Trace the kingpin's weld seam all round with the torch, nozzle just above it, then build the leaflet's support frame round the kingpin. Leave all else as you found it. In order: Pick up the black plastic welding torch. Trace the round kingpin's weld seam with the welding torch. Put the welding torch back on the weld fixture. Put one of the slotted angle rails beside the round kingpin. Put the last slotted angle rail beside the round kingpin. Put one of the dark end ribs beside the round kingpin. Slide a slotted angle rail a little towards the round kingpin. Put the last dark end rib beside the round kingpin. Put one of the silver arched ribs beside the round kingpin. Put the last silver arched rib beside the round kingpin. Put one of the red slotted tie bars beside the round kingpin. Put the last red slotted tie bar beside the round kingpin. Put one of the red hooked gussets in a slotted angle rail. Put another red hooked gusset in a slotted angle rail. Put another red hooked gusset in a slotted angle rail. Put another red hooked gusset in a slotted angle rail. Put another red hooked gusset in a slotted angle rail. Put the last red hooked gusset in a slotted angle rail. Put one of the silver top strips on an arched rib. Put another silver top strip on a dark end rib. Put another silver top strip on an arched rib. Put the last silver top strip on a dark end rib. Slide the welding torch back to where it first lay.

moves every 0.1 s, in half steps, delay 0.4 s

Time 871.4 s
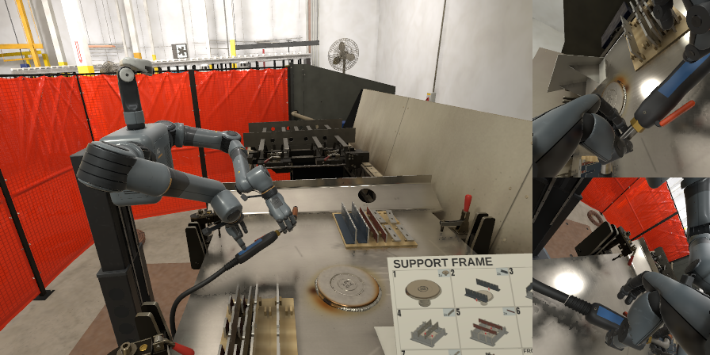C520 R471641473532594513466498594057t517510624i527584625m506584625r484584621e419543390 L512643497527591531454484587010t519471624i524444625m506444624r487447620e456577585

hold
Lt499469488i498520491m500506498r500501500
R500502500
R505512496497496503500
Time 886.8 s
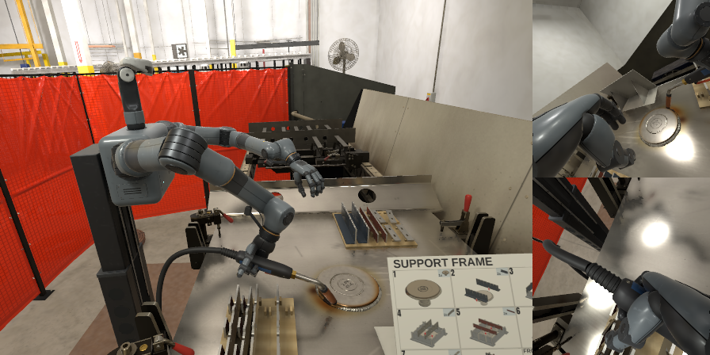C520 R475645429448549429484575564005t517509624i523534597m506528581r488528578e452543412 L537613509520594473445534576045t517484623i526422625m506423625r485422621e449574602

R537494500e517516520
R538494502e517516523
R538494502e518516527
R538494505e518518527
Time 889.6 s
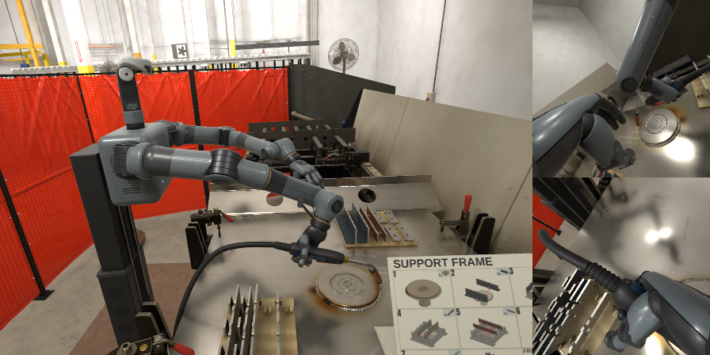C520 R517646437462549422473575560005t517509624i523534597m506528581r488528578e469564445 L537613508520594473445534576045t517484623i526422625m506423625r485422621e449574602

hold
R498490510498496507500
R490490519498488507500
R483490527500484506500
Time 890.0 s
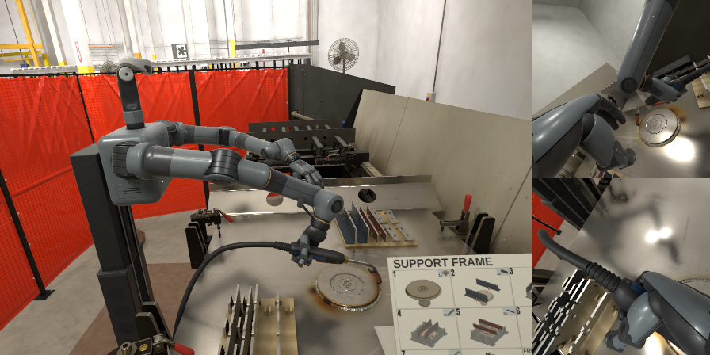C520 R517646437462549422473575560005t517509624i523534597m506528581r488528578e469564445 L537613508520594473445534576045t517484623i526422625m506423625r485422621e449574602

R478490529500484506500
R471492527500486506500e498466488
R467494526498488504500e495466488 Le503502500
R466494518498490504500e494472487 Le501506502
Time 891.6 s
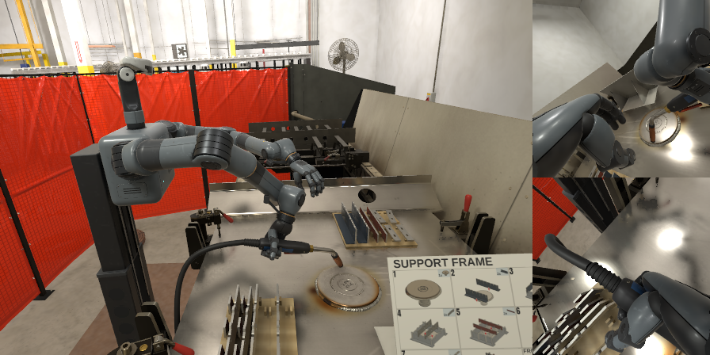C520 R493645448479549415461575553005t517509624i523534597m506528581r488528578e465547433 L537613509520594473445534576045t517484623i526422625m506423625r485422621e449574602

R458494496497506505500
R459494495498506507500
R458494494498508507500
R459494492498510507500
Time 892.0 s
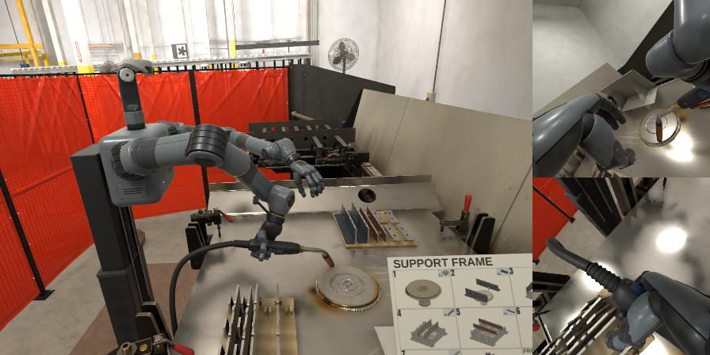C520 R485645447479550416462575554005t517509624i523534597m506528581r488528578e463544429 L537613509520594473445534576045t517484623i526422625m506423625r485422621e449574602

R459494492498510507500
R460494489498510507500e486488483
R461494488498512507500e486488483
R464494486498514507500e483488480
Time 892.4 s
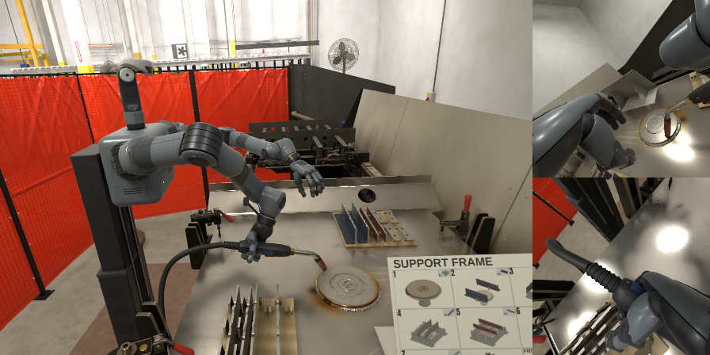C520 R476645445476549416464575555005t517509624i523534597m506528581r488528578e460542425 L537613509520594473445534576045t517484623i526422625m506423625r485422621e449574602

R466494481498514507500
R471494478500516506500
R477494475500520506500e474502467
R488494473498520507500e476512465
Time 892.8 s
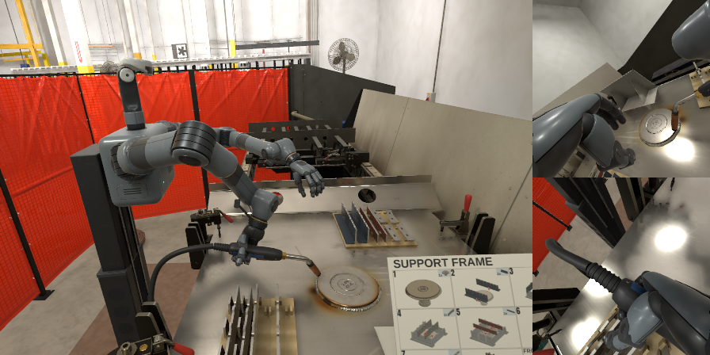C520 R468645443470549418467575557005t517509624i523534597m506528581r488528578e457540420 L537613509520594473445534576045t517484623i526422625m506423625r485422621e449574602

R497494474498518507500
R503494485498512507500
R500494497
hold
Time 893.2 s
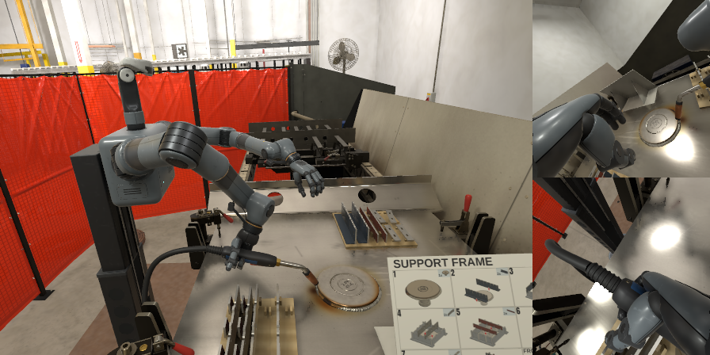C520 R463645437461550422474575561005t517509624i523534597m506528581r488528578e452539414 L537613509520594473445534576045t517484623i526422625m506423625r485422621e449574602

hold
hold
hold
hold
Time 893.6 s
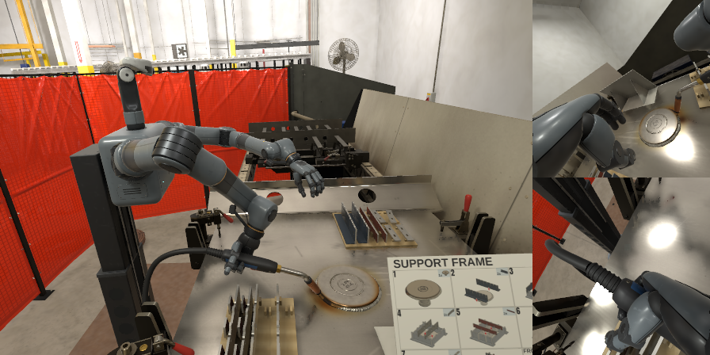C520 R463645434456549425477575562005t517509624i523534597m506528581r488528578e449541410 L537613508520594473445534576045t517484623i526422625m506423625r485422621e449574602

hold
R498478504 L489488512
R498460507 L478476521
R495450522501502504500 L466462531
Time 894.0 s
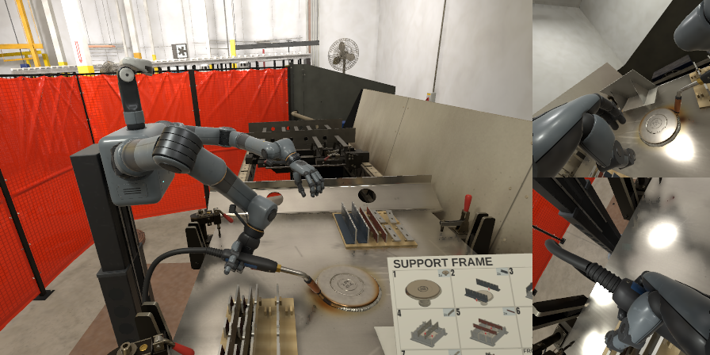C520 R463645434456549424477575562005t517509624i523534597m506528581r488528578e450541410 L537613509520594473445534576045t517484623i526422625m506423625r485422621e449574602

R490454537505500506500 L458450538
R491470545516492507500 L451438547
R491492545526486509500 L446432554
R491508552530484511500 L445430556
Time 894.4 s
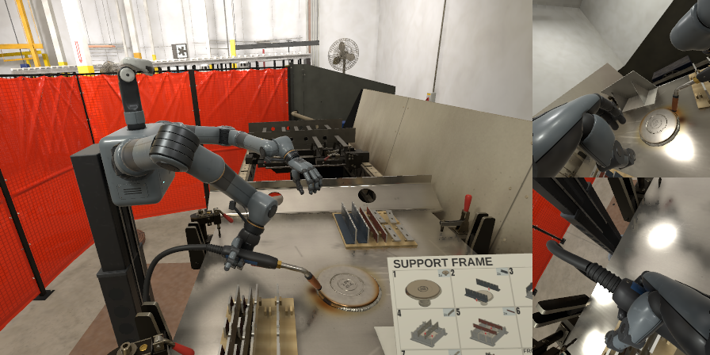C520 R464641434457549424477575562005t517509624i523534597m506528581r488528578e448539409 L535610511520594473445534576045t517484623i526422625m506423625r485422621e448573605

R491518560533484511500 L444430558500500503500
R489522567535484510500e519514513 L445430562e443452553
R487520568533484509500e520514514 L446432566e439450549
R487518571532482510500e523520515 L450436571501496504500
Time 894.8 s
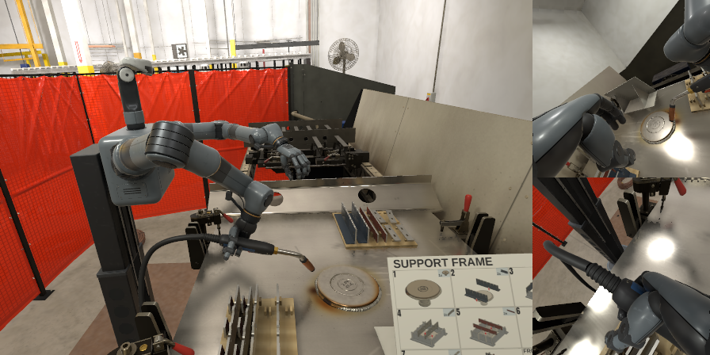C520 R462637443463559429471565570005t517509624i523534597m506528581r488528578e446538408 L524597521521594473445535576045t517484623i526422625m506423625r485422621e440568616

R487520568532484510500e523524515 L454442573504488507500
R489522567532484510500e521524516 L460450573506480510500
R490520566533484509500e521524519 L466456571509472514500
R490520566533484509500 L470458573510468515500
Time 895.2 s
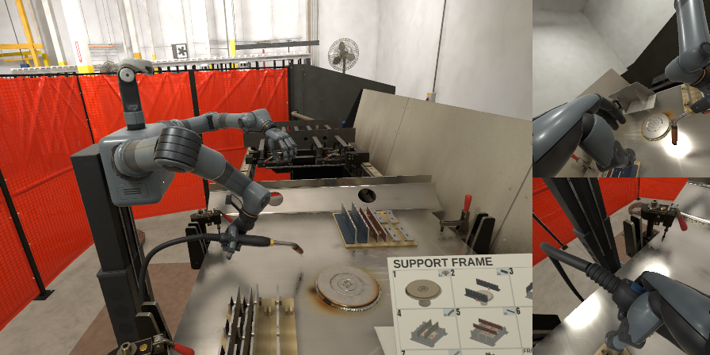C520 R460643457470575441458546578005t517509624i523534597m506528581r488527577e450541410 L513583534521594473444534575045t517484623i526422625m506423625r485422621e428558627

R490518566532484510500 L471462577511468517500
R488520563532482510500 L472464581511468517500
R491518557531482508500 L473468583510468515500
R493516545529484507500 L474468584512470514500
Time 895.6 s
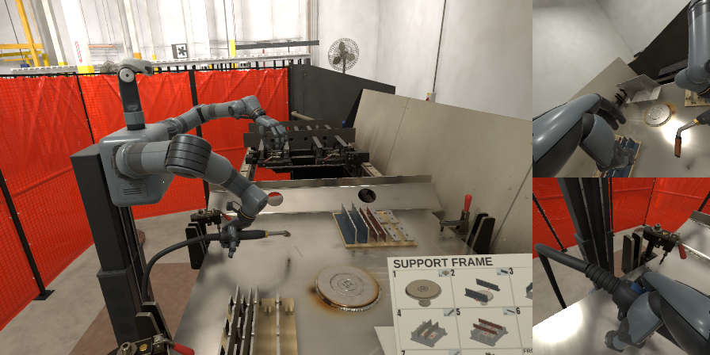C520 R458649472476587457446525580004t517509624i523533597m506527580r488527576e454546414 L504573549517597481430526566045t517484623i526422625m506423625r485422621e414549633

R495514531528486508500 L476470577512472514500
R495526528519486510500e514536520 L480472569510474512500e483490499
R496540529509486511500e522542536 L482478557507478512500e479484500
R498546523505488512500r500500494e520546536 L489486546505482509500
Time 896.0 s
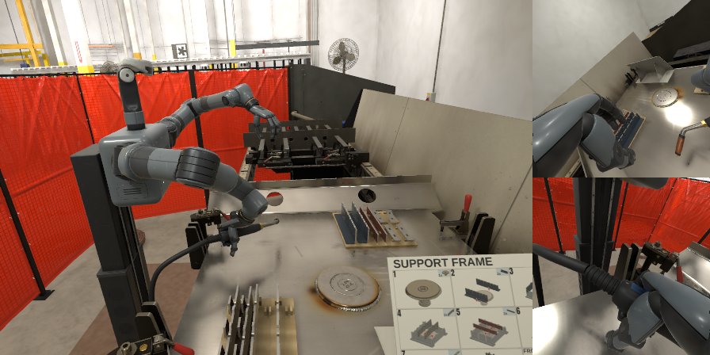C520 R456655485478594476434504575004t517509624i523533596m506527580r488526575e458555417 L498566566510599491414513549045t517484623i526422625m506423625r485422621e403542635

R499542514505488512500e513546531 L491488533504488505500
R500536506505490509500r500500493e507536520 L494494518503494503500
R498526501504492507500r500500493e507526520
R497510497500494506500e503510510
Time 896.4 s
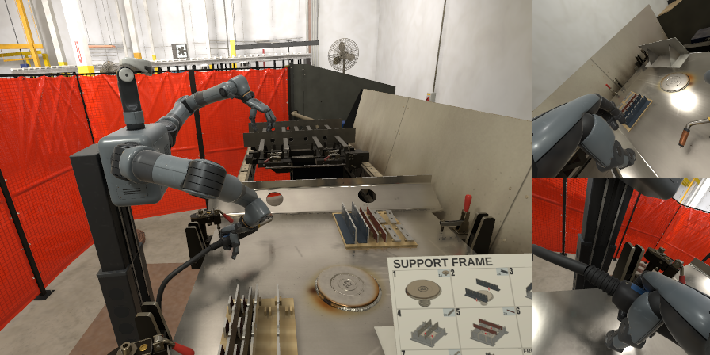C520 R455664491476596487426491567004t517509624i523533596m506527580r488526575e460563421 L494560580502600498406502533045t517484623i526422625m506423625r485422621e396538636

R499498498r500500494
R500494500496500501500
hold
hold
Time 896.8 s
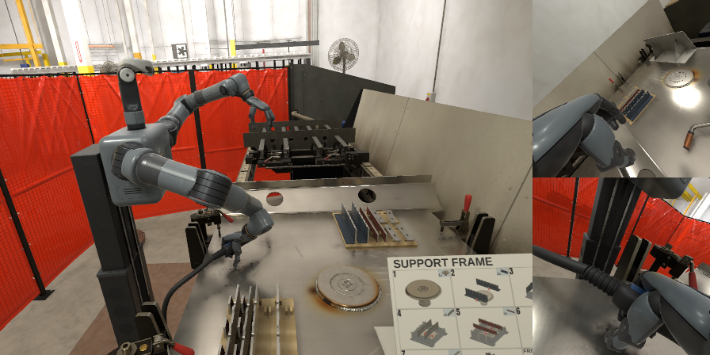C520 R455672492472596490422484561004t517509624i523533596m506527579r488525573e462572426 L493559583500600500404500529045t517484623i526422625m506423625r485422621e395537635

hold
hold
hold
L499498498
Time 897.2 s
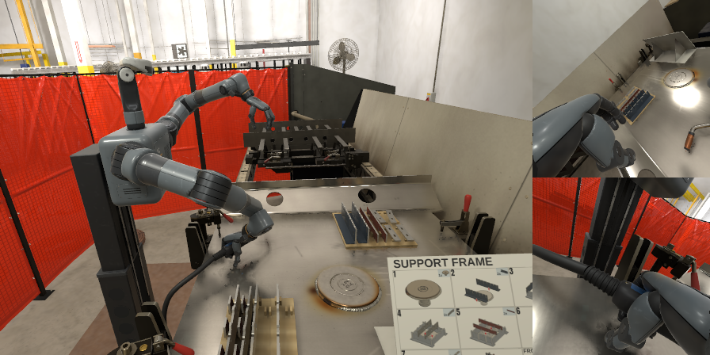C520 R455672492473596489422485560003t517510624i523532596m506527579r488525573e462573426 L493559583500600500404500529045t517484623i526422625m506423625r485422621e395537635

hold
hold
hold
Ri500503505m500504509r500503509
Ri500507508
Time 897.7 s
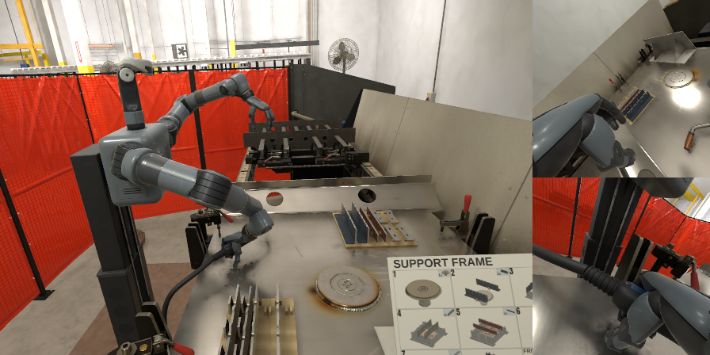C520 R455672492473596489422485560003t517510624i523532596m506527579r488525573e462573426 L493559583500600500404500529045t517484623i526422625m506423625r485422621e395537635

Ri500507508m500504509r500503509
Ri501508507m500505509r500504509
Ri500507506m500505509r500505509 L497500500
Ri500504504m500506508r500505509
Ri500498501m500507508r500506508
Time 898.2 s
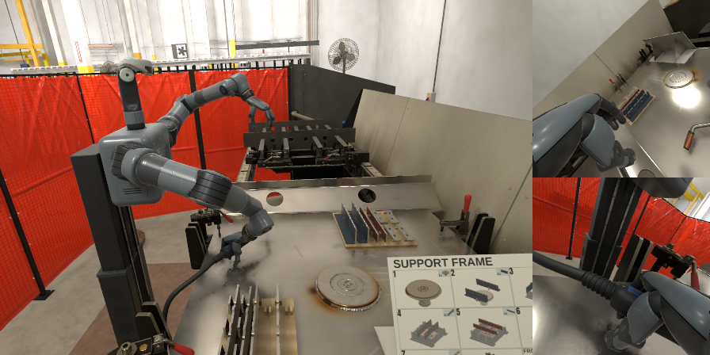C520 R455672492472595489422485560009t517510624i523539604m506531588r488527581e462573426 L493559583500600500404500529045t517484623i526422625m506423625r485422621e395537635

Ri499494500m500507508r500506508
Ri499494500m500501504r500505507
Rm500499503r500503505
Ri499494499m500498502r500502504
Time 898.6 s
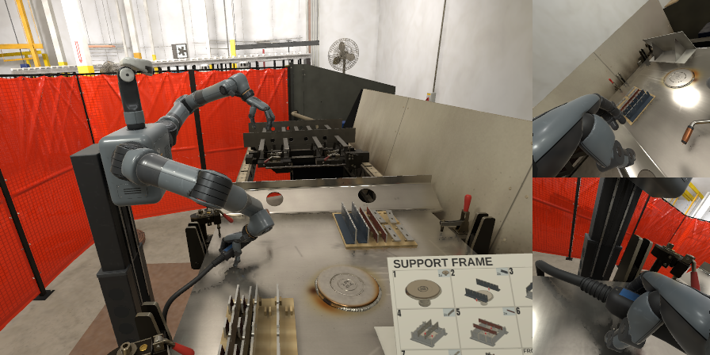C520 R455672492472595488422485560017t517510624i524548613m506537600r488532592e462573427 L493559583500600500404500529045t517484623i526422625m506423625r485422621e395537635

Ri499494499m500500503r500501504
Ri500495500m500501504
R498500501502498496500t500501500i500498499m500500501r500500501
Rt500501500i500500498m500500498r500499498
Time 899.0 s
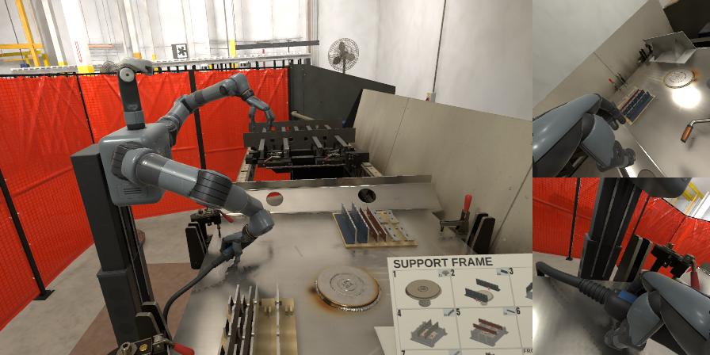C520 R455672492472595488422484560018t517509624i524546616m506540606r488538600e462573427 L493559583500600500404500529045t517484623i526422625m506423625r485422621e395537635

Rt499500500i500501498r500500498
Rt499499500i500500498m500502499r500501499
Rt499498500i500500499m500502500r500503500
Rt499497500i500500499m500503500r500503501
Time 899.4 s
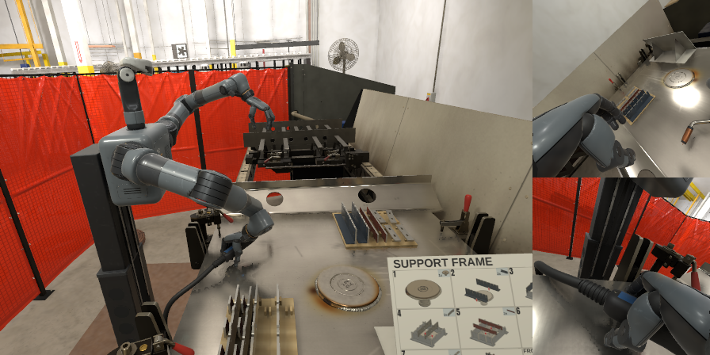C520 R455673492474596489421485560020t518507624i524547619m506541610r488539604e462573427 L493559583500600500404500529045t517484623i526422625m506423625r485422621e395537635

Rt499496500i502517504m500519510r498522512
Rt499494499i502526505m500538514r498530516
Ri503534504m500537512
Rt499497499i502522501m500530505r499518507
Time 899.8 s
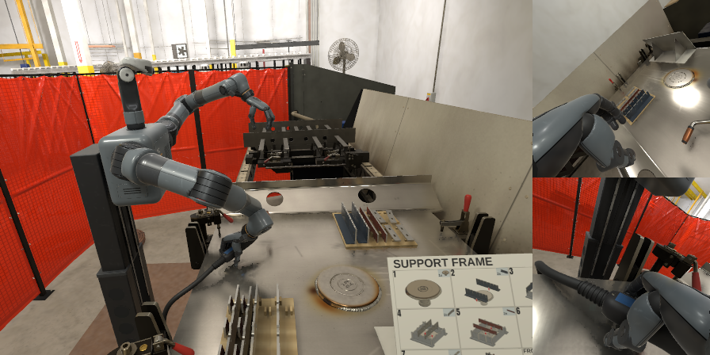C520 R455673492474596488421486560024t518507624i524552619m506543609r488540602e462572427 L493559583500600500404500529045t517484623i526422625m506423625r485422621e395537635

Rt500503500i501507500m500509502r499515504
Rt500506501i500497501m500500501
Rt500506501i500496501r499507501
Rt500506500r500503500
